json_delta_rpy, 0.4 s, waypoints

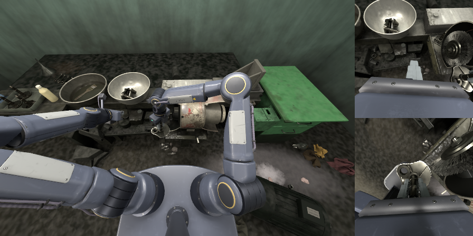R 403 102 230, -10 7 -99, 76 -64 -12, 24. L 452 326 296, 66 -12 -74, -18 -98 1, 0. Base. Head 0 56. Camera 44 1 849, 56 0 -83, 0 -100 0

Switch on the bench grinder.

{"right": {"position": {"x": 2.8, "y": 0.2, "z": 3.5}, "rotation": {"roll": -3.6, "pitch": 1.6, "yaw": -15.2}, "grip": 0.00}, "left": {"position": {"x": -0.1, "y": 0.1, "z": 0.1}}, "base": {"forward": -0.1, "left": -0.2, "turn_left": 0.0}}
